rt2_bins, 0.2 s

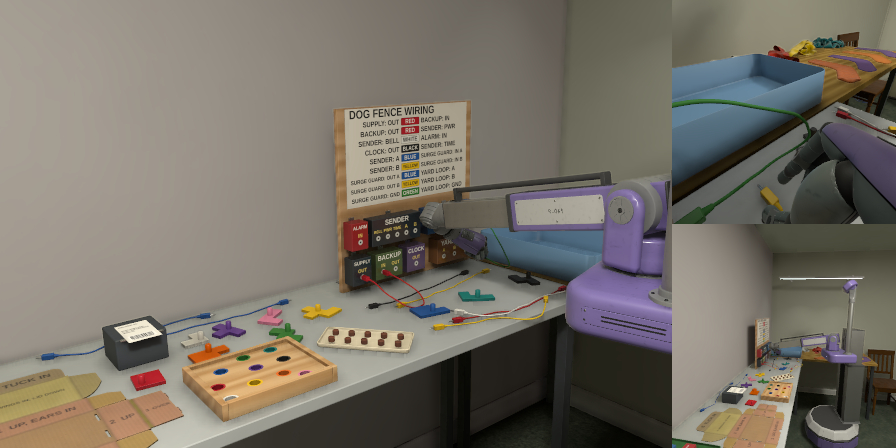R 653 -413 68, 18 -59 -79, -96 -26 -2, 10, tips 15 27 122, 15 68 123, 7 36 87, -8 31 78, -18 32 70. Base. Camera -271 1321 626, 64 -73 -22, -75 -66 -3

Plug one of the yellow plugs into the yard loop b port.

0 127 129 123 127 128 125 230 128 128 128 128 128 128 128 128 128 128 128 128 128 128 128 128 128 128
